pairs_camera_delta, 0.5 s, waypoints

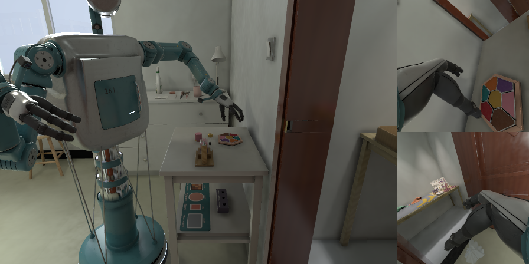R -271 -16 513, 82 39 42, 35 26 -90, 96, tips 15 -12 123, 21 106 124, 4 106 125. L 174 -66 1239, 35 88 32, -64 -2 77, 96, tips 15 12 123, 24 -106 124, 7 -106 125. Base. Camera 485, -2 -94 -34

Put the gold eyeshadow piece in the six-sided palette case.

L: position x=+9 y=-38 z=-15 rotation rx=-6.7 ry=-7.1 rz=-16.7 thumb thumb_x=+0 thumb_y=+1 thumb_z=+0 index index_x=+0 index_y=+0 index_z=+0 middle middle_x=+0 middle_y=+0 middle_z=+0
